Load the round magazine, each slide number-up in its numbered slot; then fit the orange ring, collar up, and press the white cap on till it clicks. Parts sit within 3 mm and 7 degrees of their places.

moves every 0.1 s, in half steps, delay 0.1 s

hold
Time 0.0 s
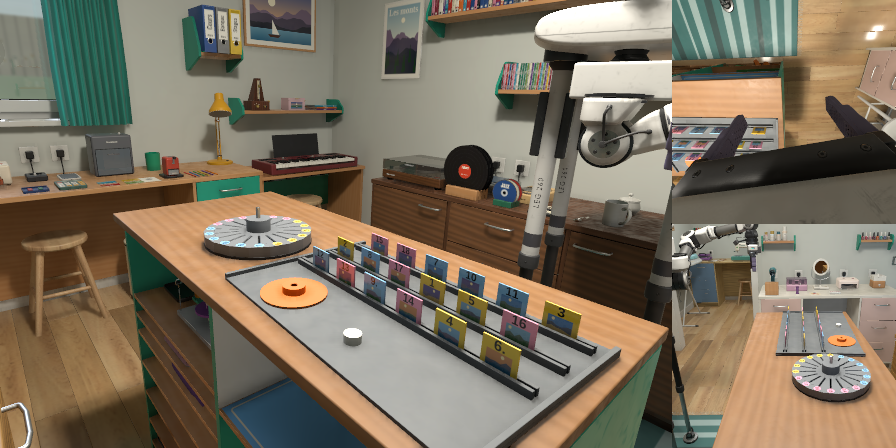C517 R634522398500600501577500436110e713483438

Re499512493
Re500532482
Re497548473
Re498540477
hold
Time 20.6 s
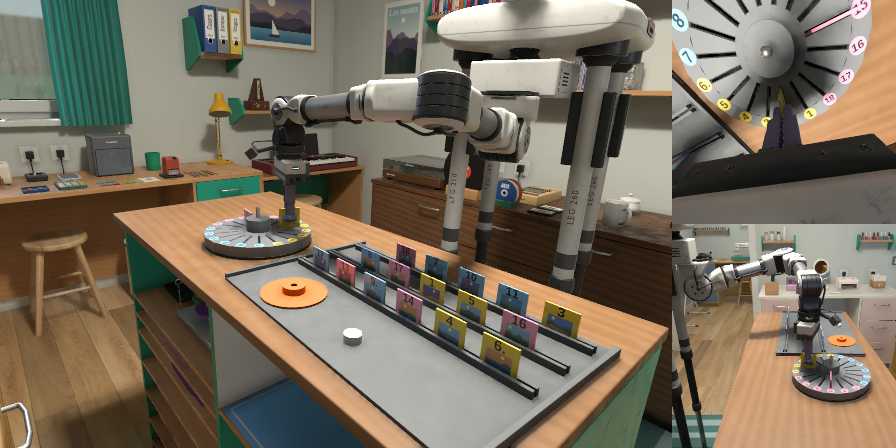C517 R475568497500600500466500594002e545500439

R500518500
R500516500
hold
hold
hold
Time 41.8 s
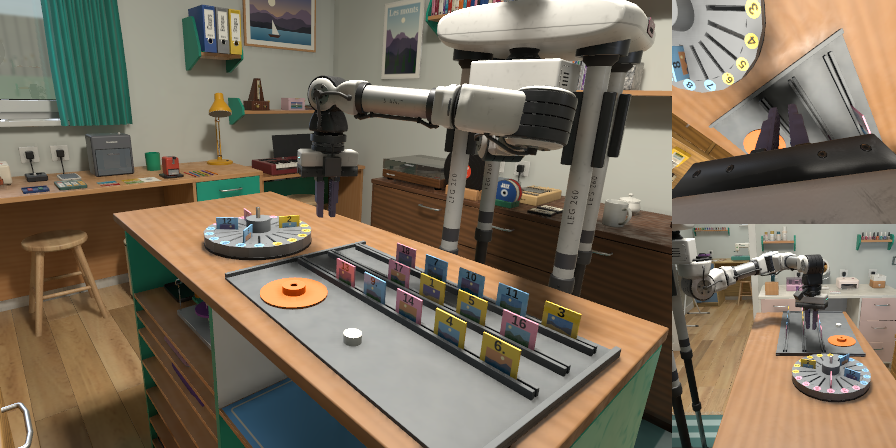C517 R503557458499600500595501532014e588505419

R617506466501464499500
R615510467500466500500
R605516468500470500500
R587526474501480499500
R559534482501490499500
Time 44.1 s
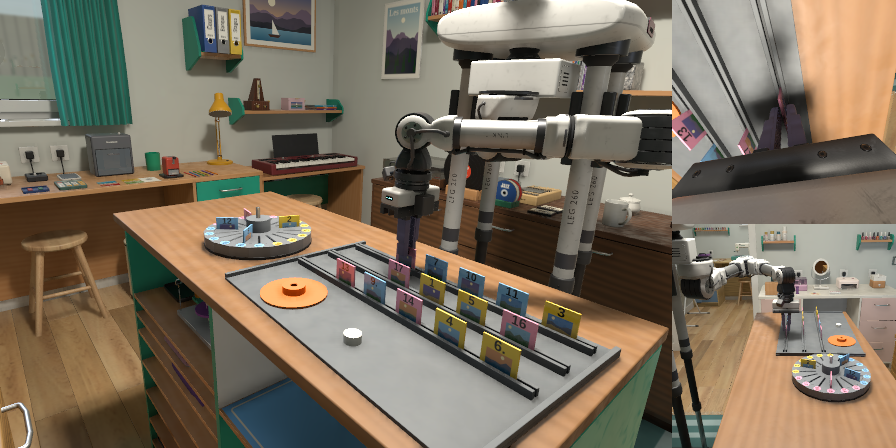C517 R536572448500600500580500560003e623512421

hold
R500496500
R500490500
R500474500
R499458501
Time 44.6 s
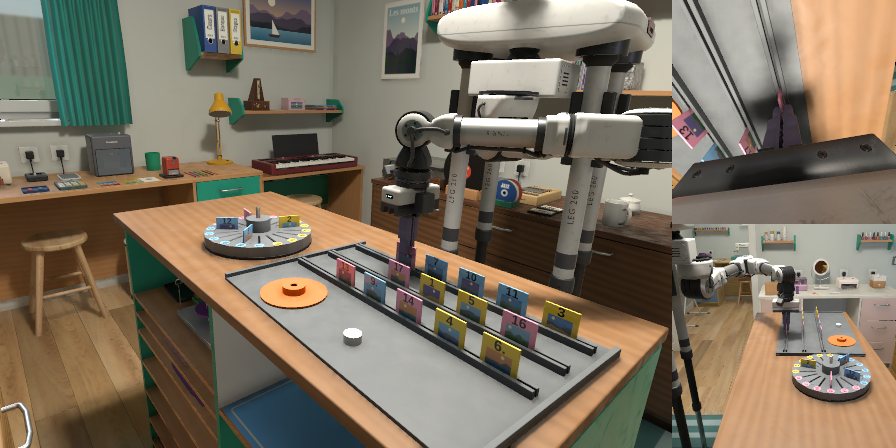C517 R536570448500600500580500560002e623511421

R491434508500502500500
R481416517500508500500
R460416533500520500500
R442432549499530499500
R427456560500538500500e393482491
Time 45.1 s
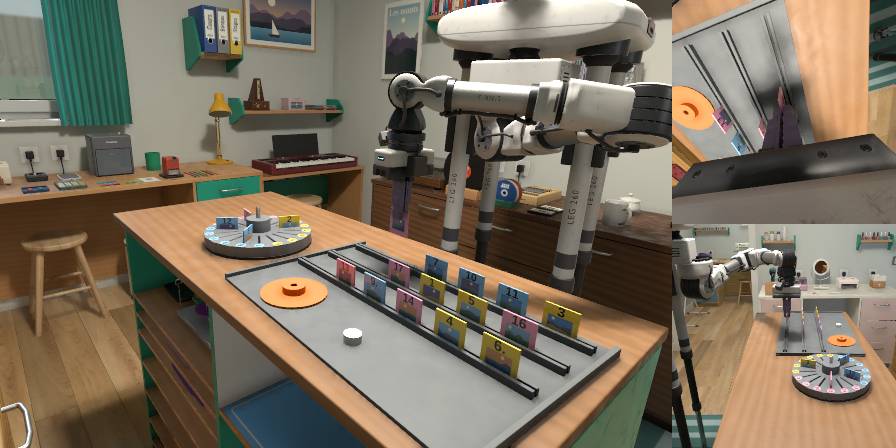C517 R529552454500600500587500550002e613501420

R423474564500540500500
R421488565500542500500
R422496566500542500500
R421500568500542500500
R421500565501540501500
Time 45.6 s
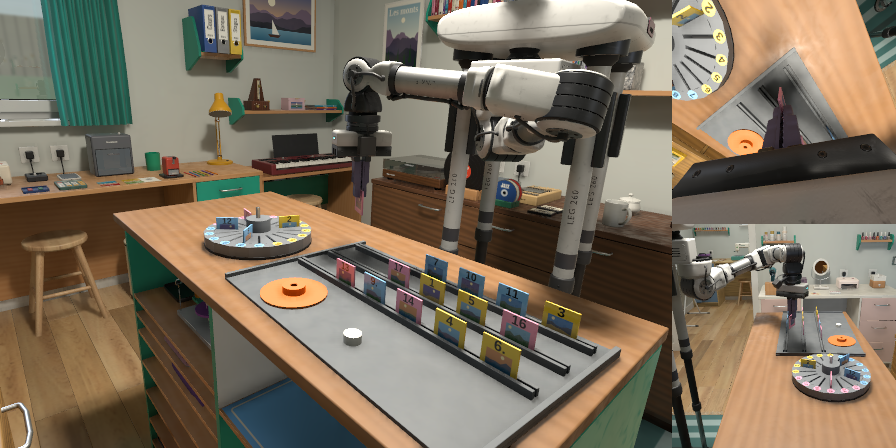C517 R510548470501600500599500516002e585500421

R421500565501540501500
R421500565501542501500
R421500568499542501500
R421500565499542501500
R421502565500540500500
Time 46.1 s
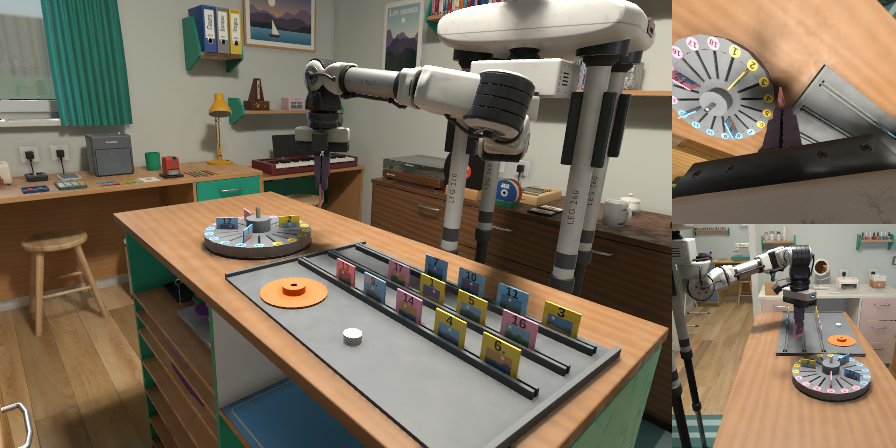C517 R490548487500600500598500480002e560500429

R421504565500540500500
R420510569501538501500
R420514569500534503500
R430528560500522503500
R445540544499512501500
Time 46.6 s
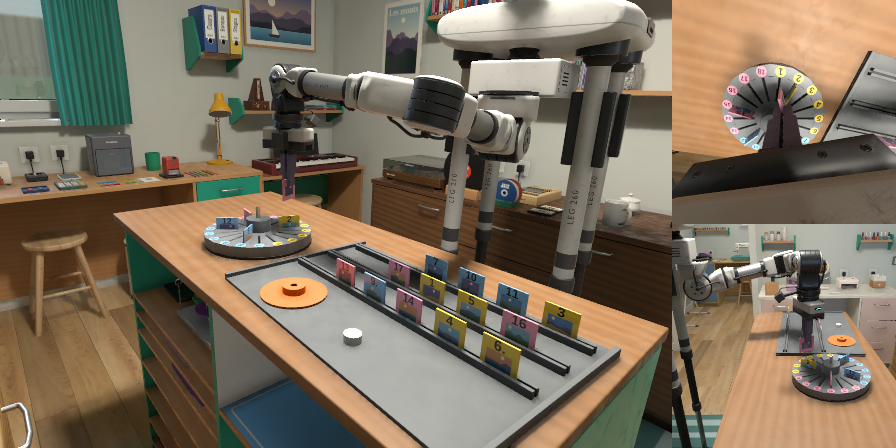C517 R471551503500600500588500452002e539502444

R470554524
R487558509
R499550501
R500532500
R501516499
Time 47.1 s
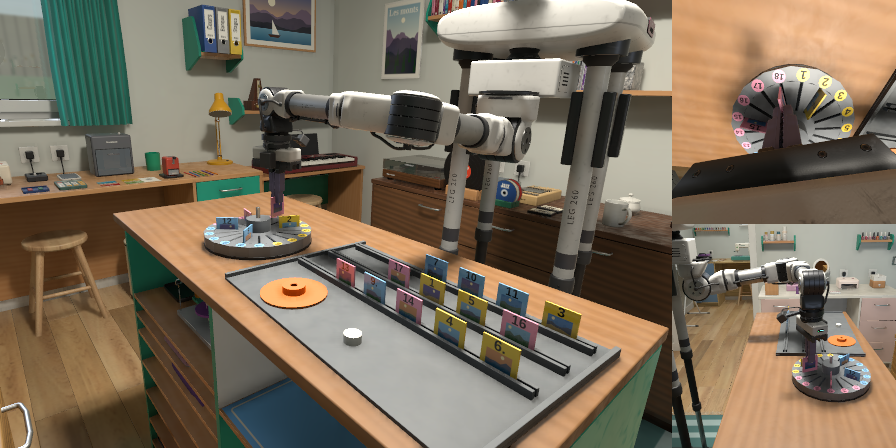C517 R467563506500600500587500450002e535508446

hold
hold
hold
R500504500
R500512500
R500518500
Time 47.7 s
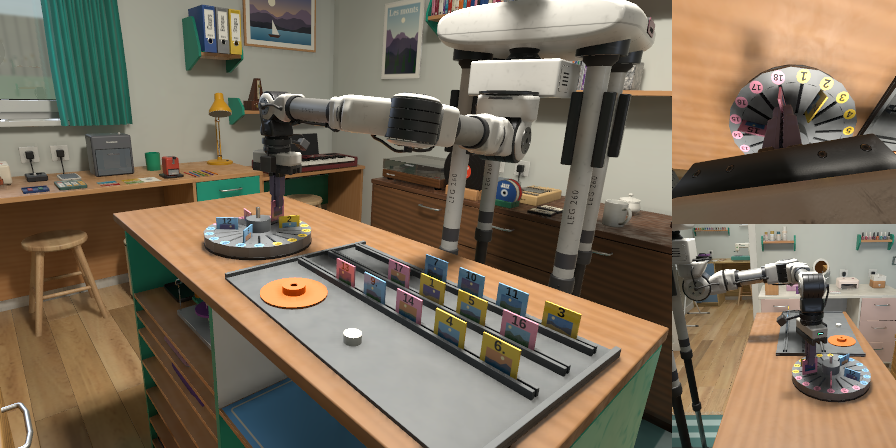C517 R467565506500600500587500450002e535509446

R500522500
R500522500
R500522500
R500518500
R500516500
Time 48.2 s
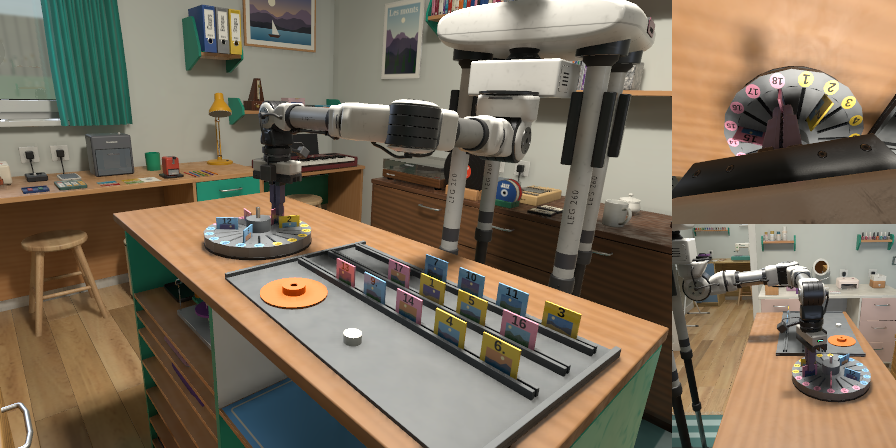C517 R467570506500600500587500450002e535511446

hold
hold
hold
R500500500500500500512
hold
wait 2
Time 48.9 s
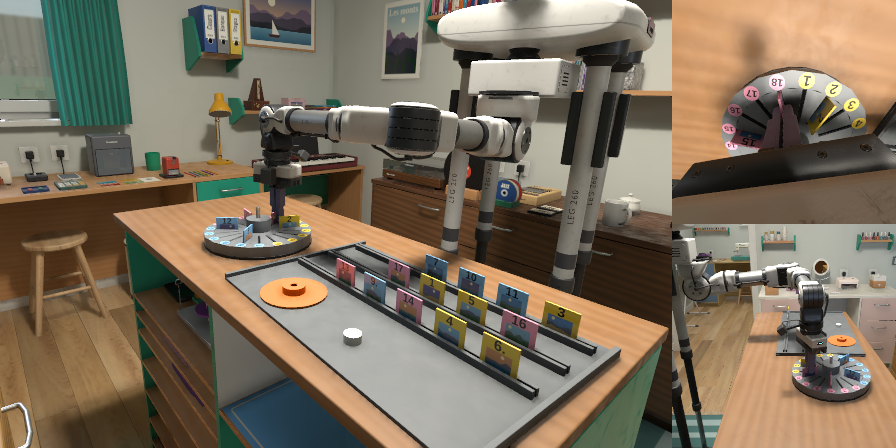C517 R467571506500600500587500450010e535512446

hold
R500496500
R500490500
R500476500
R502462496
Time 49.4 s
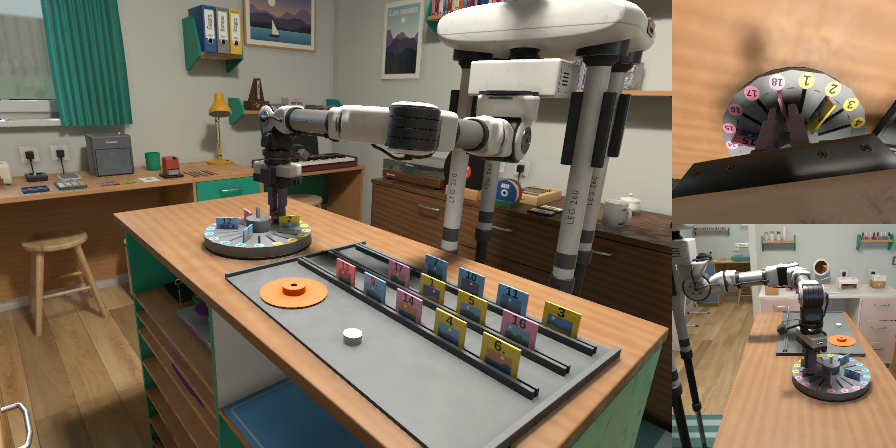C517 R467570506500600500587500450014e535511446

R508450479500496500500
R519446459500492500500
R531456435500480500500
R541468420501470499500
R545484412501462499500
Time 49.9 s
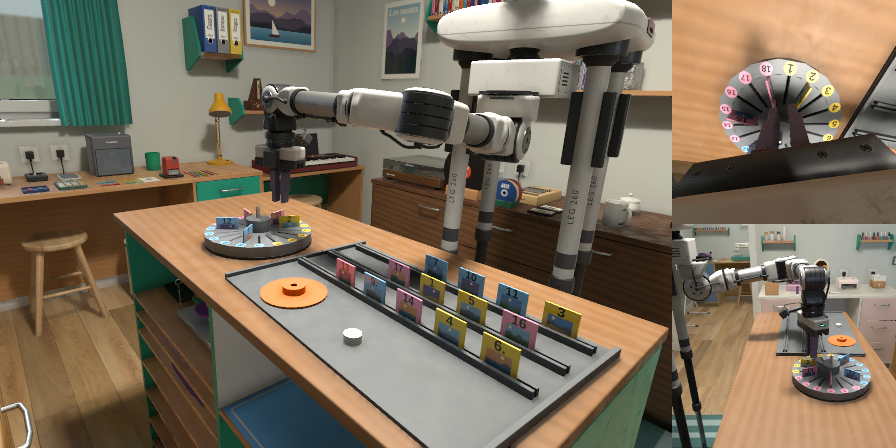C517 R471559497500600499591500459014e544505438

R543492410500460500500e568502450
R542498412500460500500e569502454
R543498413500460500500e570500459
R543500413500460500500
R543500413500458500500
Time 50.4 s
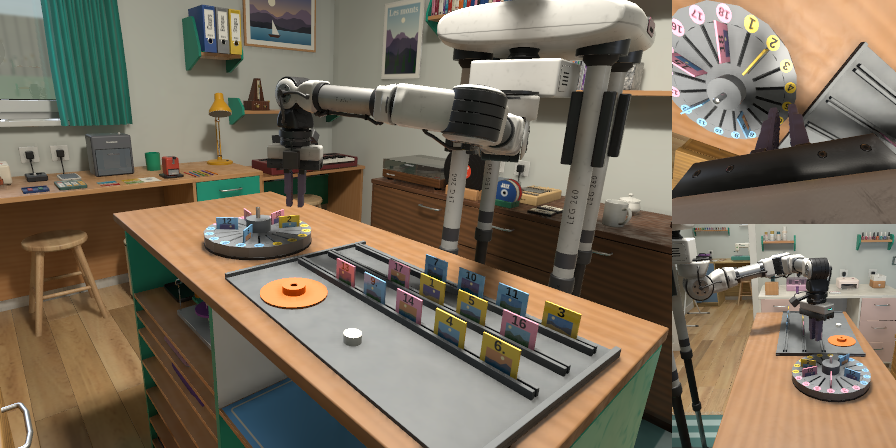C517 R482557475500600500600500492014e562505427

R543500413500458500500
R543500413500460500500
R543500413500460500500
R543500413500460497500
R542502415500460497500
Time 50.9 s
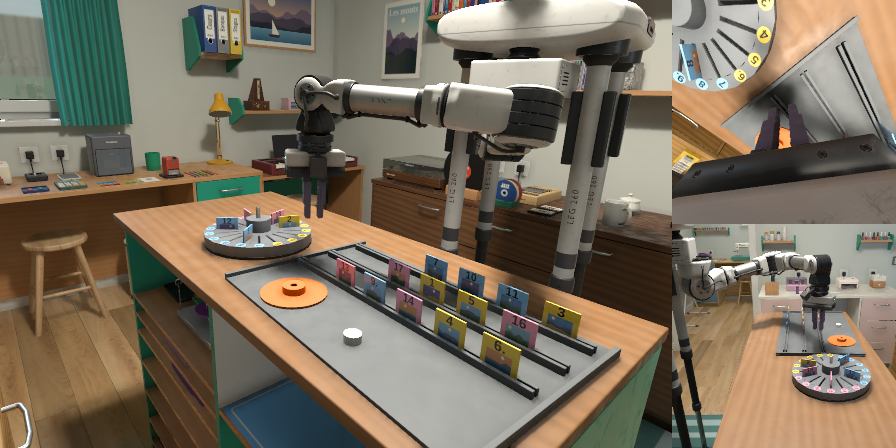C517 R493557453499600500596501527014e580504421

R542504415500460500500
R543508410500462500500
R543514410500466500500
R537524424500476500500
R527532444500486500500
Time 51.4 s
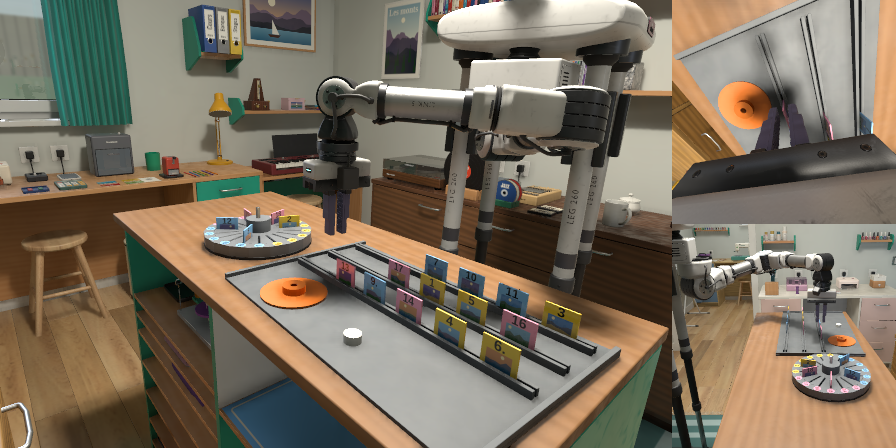C517 R503559431500600500582500557014e595506418

R517532468
R506526486
R501514499
hold
hold
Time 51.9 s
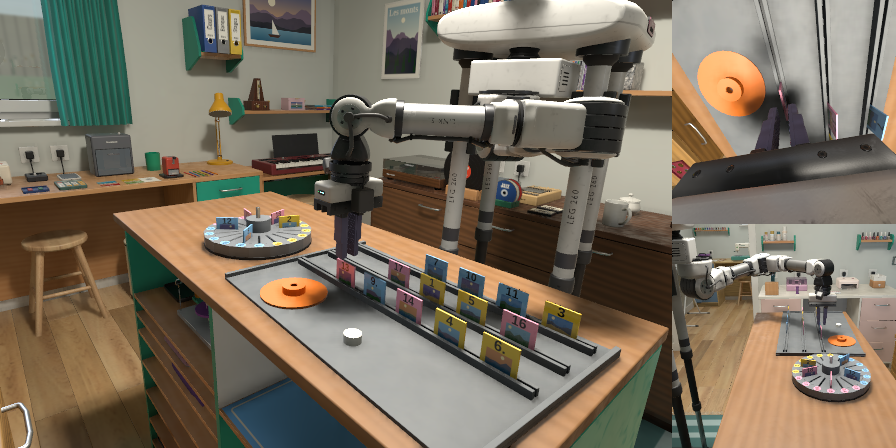C517 R506565426500600501580500560014e597508418

hold
R499516501
R497532503
R499536501
R500526500
R500514500
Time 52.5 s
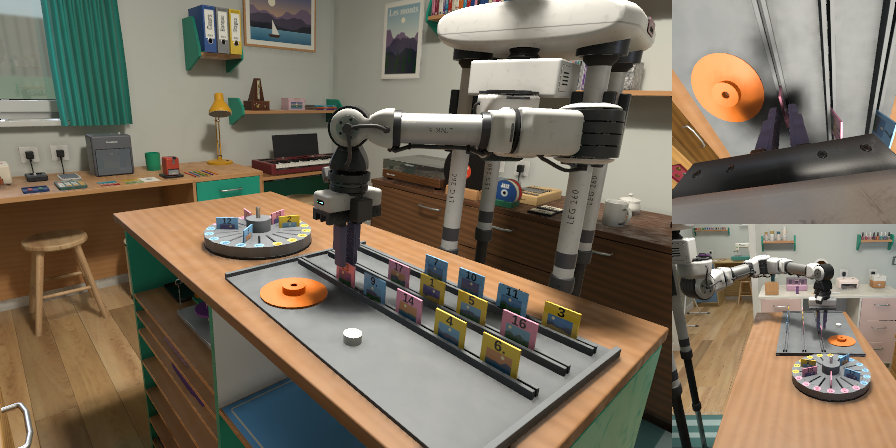C517 R506570426500600501580500559014e597511418

hold
hold
R500500500500500500486
hold
hold
hold
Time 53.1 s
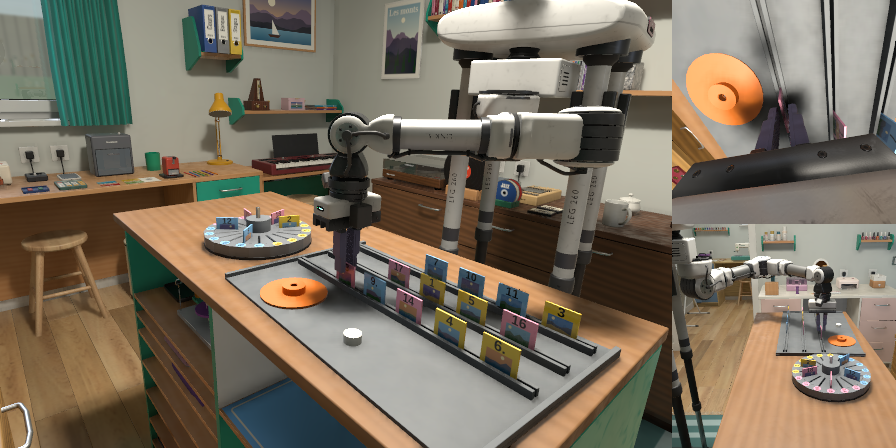C517 R506572426500600501580500559004e597511418

hold
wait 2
R500496500
R500490500
R500472500
R499454501
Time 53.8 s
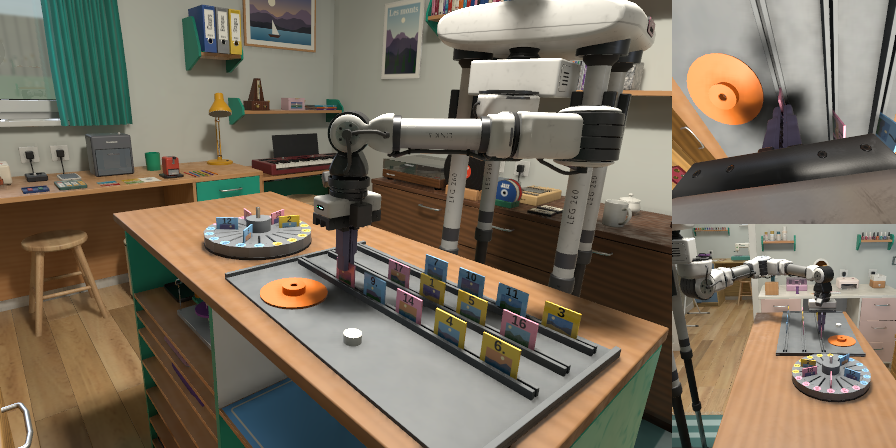C517 R506570426500600501580500559002e597510418

R491428511500498500500
R479412524499496499500
R456416547499490499500
R437436567500482500500
R422460583500478500500
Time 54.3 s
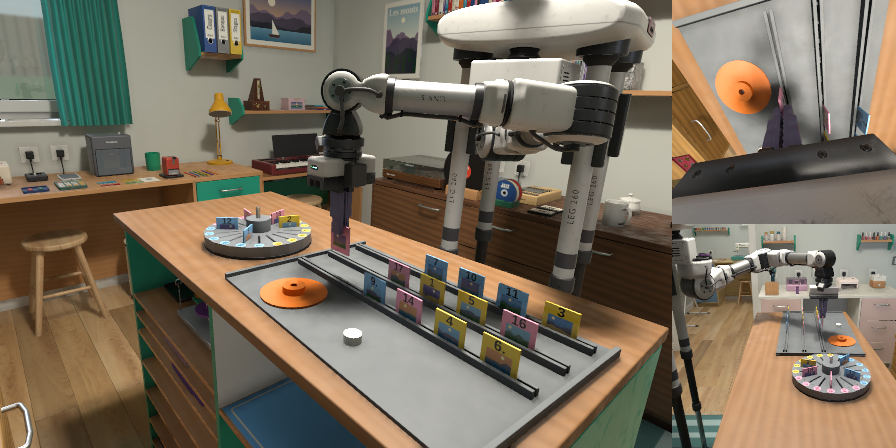C517 R500552432500600500577500563002e588500420

R418478589500476500500
R415492591501476501500
R415498591501476501500
R415500591501476501500
R415500591500476500500
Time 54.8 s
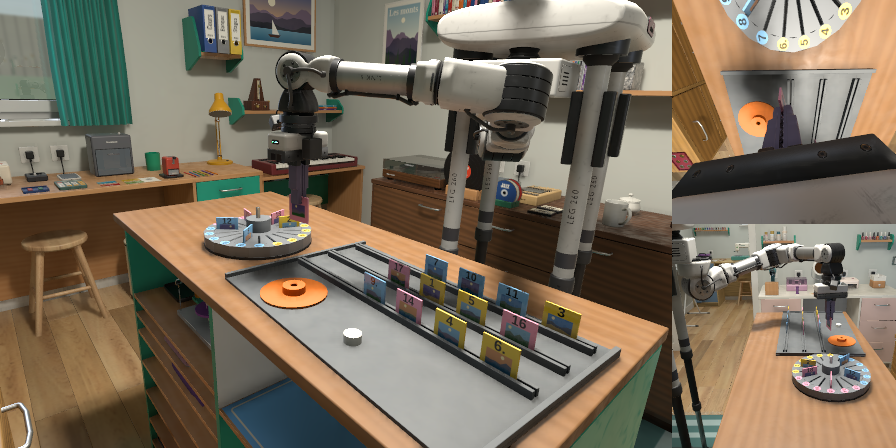C517 R480548455501600500563500578002e563496428

R415500591500476500500
R415500591499476501500
R415502591500476503500
R415502591501478501500
R414508590501478501500
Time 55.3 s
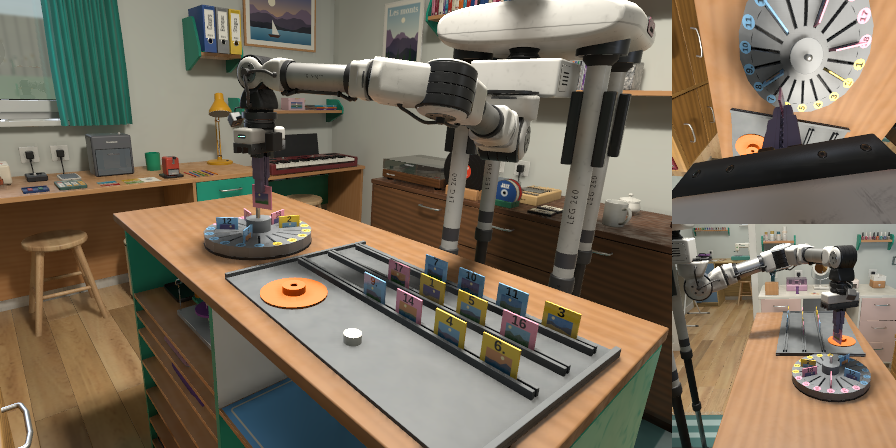C517 R458548478500600500545500589002e540496445

R417516587500480500500
R430528575499486501500
R446540559
R468554531
R487562512
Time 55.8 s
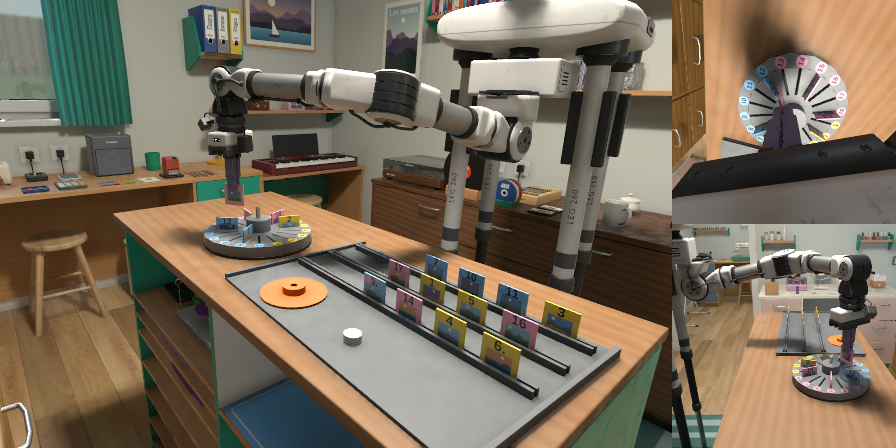C517 R441554496500600500534500594002e524501462

R499552501
R500534500
R500516500
hold
hold
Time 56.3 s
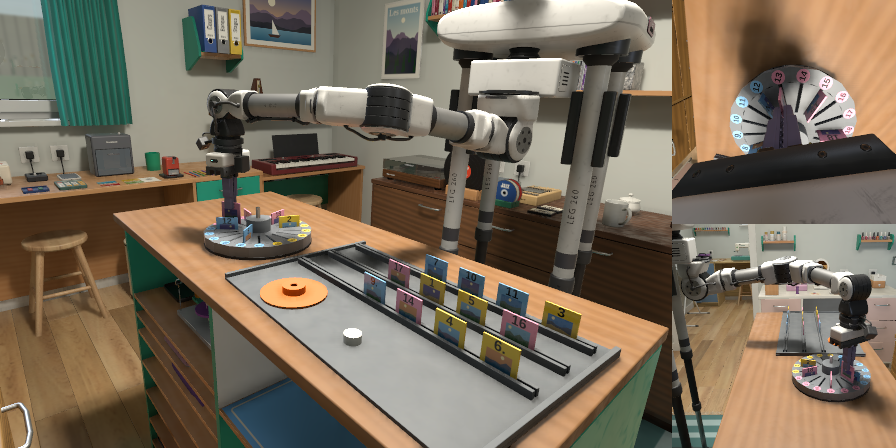C517 R440564497500600500534500594002e524505461

hold
R499504499
R499510499
R499518499500498500500
R500522500
R500522500
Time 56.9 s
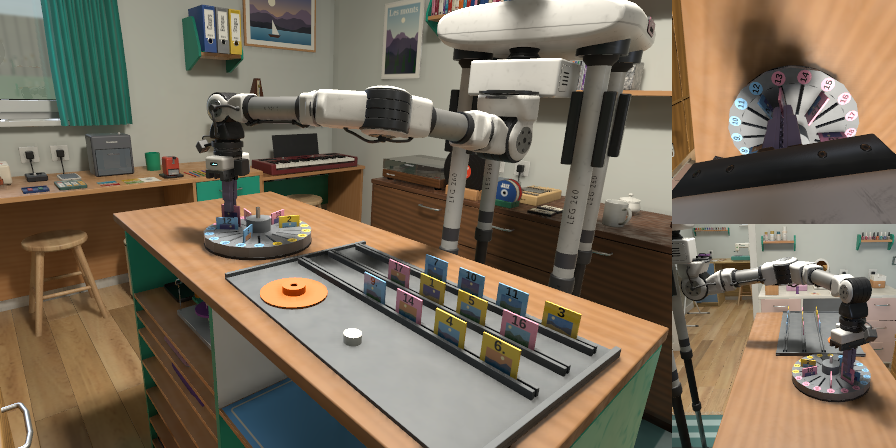C517 R440566497500600500533500594002e524506461

R500522500
R500518500
R500516500
hold
hold
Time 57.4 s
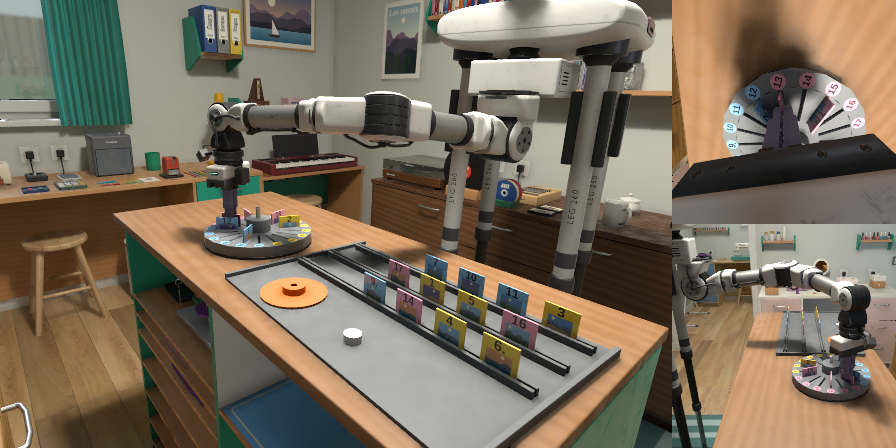C517 R440571497500600500533500594002e523508461

hold
R500502500500500500512
hold
hold
hold
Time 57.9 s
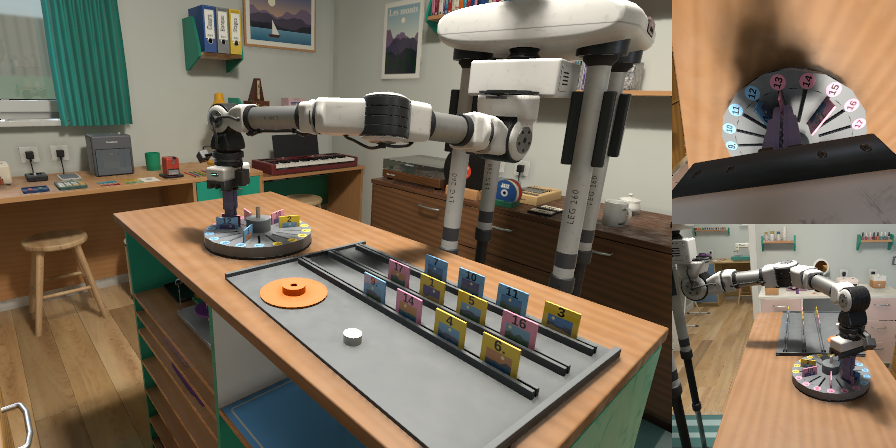C517 R440571497500600500533500594002e523508461

hold
hold
R500496500
R500494500
R500484500
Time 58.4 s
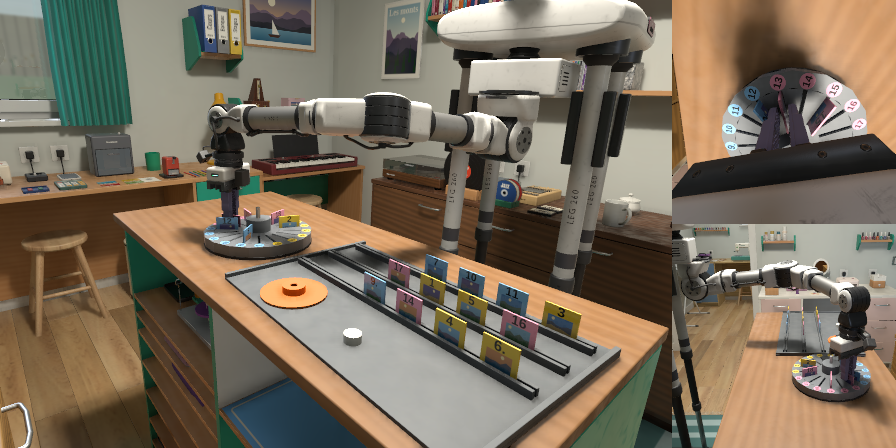C517 R440571497500600500533500594014e523508461

R500470500
R507456493500502500500
R522446483
R545450463500504500500
R568460447500510500500
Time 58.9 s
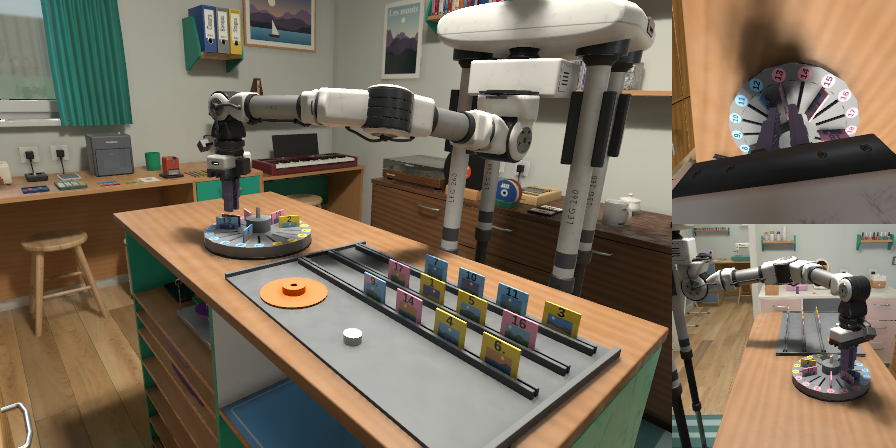C517 R443562495500600500534500594014e528502456

R583474434500514500500e573488416
R589486429501518499500e583492416
R591496427501520499500e588494422
R592498426500520500500e593490427
R593500427499520499500e594498435
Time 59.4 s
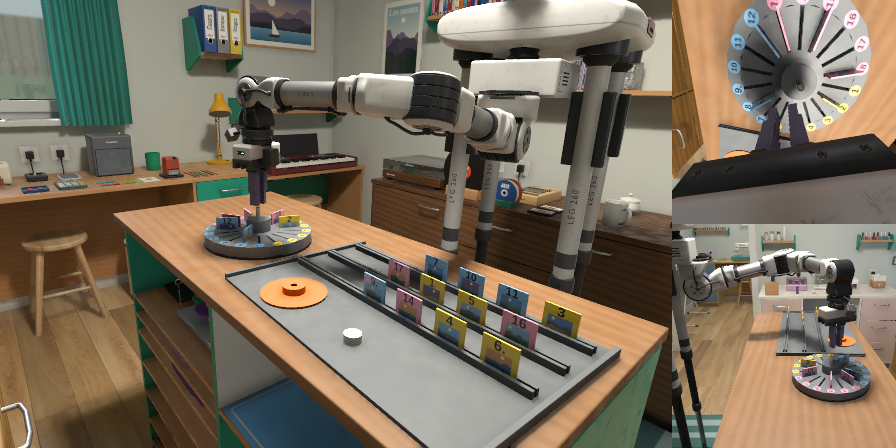C517 R464557478499600500547500588014e548499436

R593500427500520497500
R592502429500520497500
R591500427500520500500
R591500427500520500500
R591500427500518497500
